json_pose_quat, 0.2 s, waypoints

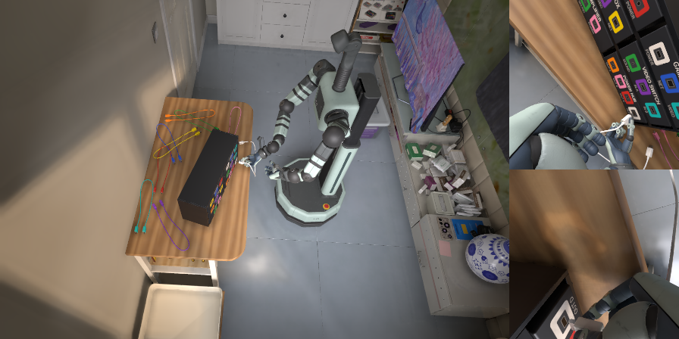R 547 157 43, 96 24 13, 10 14 -99, 1, tips 10 30 104, 13 49 105, 5 37 53, -8 36 47. L 416 305 219, 27 -95 -19, -43 -29 86, 24, tips 12 -21 104, 18 -58 106, 3 -57 105, -10 -58 102. Base. Camera 634 1270 1658, -8 -54 -83, -100 7 5
{"right": {"position": [0.547, 0.157, 0.043], "rotation": [0.618, -0.496, 0.434, -0.429], "gripper": 0.001, "thumb": [0.010, 0.030, 0.104], "index": [0.013, 0.049, 0.105], "middle": [0.005, 0.037, 0.053], "ring": [-0.008, 0.036, 0.047]}, "left": {"position": [0.416, 0.305, 0.219], "rotation": [0.589, 0.764, -0.091, 0.246], "gripper": 0.024, "thumb": [0.012, -0.021, 0.104], "index": [0.018, -0.058, 0.106], "middle": [0.003, -0.057, 0.105], "ring": [-0.010, -0.058, 0.102]}, "base": [0.000, 0.000, 0.000]}

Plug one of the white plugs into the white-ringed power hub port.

{"right": {"position": [0.545, 0.159, 0.044], "rotation": [0.619, -0.495, 0.433, -0.429], "gripper": 0.000, "thumb": [0.013, 0.037, 0.102], "index": [0.015, 0.040, 0.103], "ring": [-0.008, 0.036, 0.048]}, "left": {"thumb": [0.013, -0.021, 0.104], "middle": [0.004, -0.057, 0.105]}}
